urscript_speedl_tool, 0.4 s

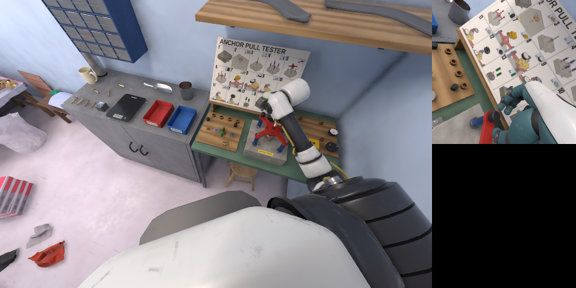R 232 527 498, 9 100 3, -20 -1 98, 30, tips 15 24 125, 24 69 126, 6 69 125, -10 41 65, -21 39 59. Base. Camera 1537, 0 85 52, 100 0 0

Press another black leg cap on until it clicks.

speedl(in_tool([-0.009, -0.027, 0.033, 0.00, 0.16, 0.00]), a=5)
rq_move(176)
set_thumb([0.000, 0.000, 0.000])
set_index([0.000, 0.000, 0.000])
set_middle([0.000, 0.000, 0.000])
set_ring([0.000, 0.000, 0.000])
set_little([0.000, 0.000, 0.000])
set_base([0.000, 0.000, 0.000])
